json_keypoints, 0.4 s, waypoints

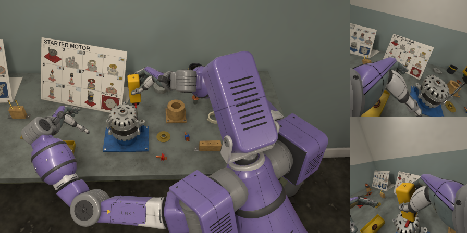R 577 76 339, 36 62 -69, 93 -33 19, 34, tips 25 28 126, 21 79 127, 3 75 128, -13 71 123. L 638 280 241, -10 -70 -71, -99 14 0, 96, tips 15 13 123, 21 -105 124, 4 -107 125, -13 -107 122. Base. Camera -218 508 1151, 54 -42 -73, -60 -80 2
{"right": {"points": [533.4, 1.6, 422.3, 551.7, 85.3, 334.0, 601.6, 67.6, 344.0], "thumb": [25.4, 28.1, 126.4], "index": [20.5, 79.2, 126.7], "middle": [2.7, 74.8, 127.6], "ring": [-12.7, 70.7, 123.0]}, "left": {"points": [650.3, 364.4, 325.3, 580.5, 288.6, 240.7, 695.3, 271.9, 240.5], "thumb": [14.9, 12.6, 122.9], "index": [21.0, -105.3, 124.4], "middle": [4.1, -106.8, 125.4], "ring": [-12.7, -106.6, 121.7]}, "base": [0.0, 0.0, 0.000]}

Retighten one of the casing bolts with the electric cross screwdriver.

{"right": {"points": [532.6, 1.7, 420.1, 557.9, 83.0, 333.4, 594.1, 70.1, 340.7], "thumb": [20.8, 67.5, 110.4], "index": [21.0, 62.4, 124.3], "middle": [3.9, 61.5, 124.2], "ring": [-11.4, 59.7, 120.0]}, "left": {"points": [650.2, 364.4, 325.2, 580.4, 288.6, 240.6, 695.2, 271.9, 240.4], "thumb": [15.0, 12.6, 123.0], "index": [20.9, -105.0, 124.4], "middle": [4.2, -106.5, 124.7], "ring": [-12.8, -107.0, 121.5]}}
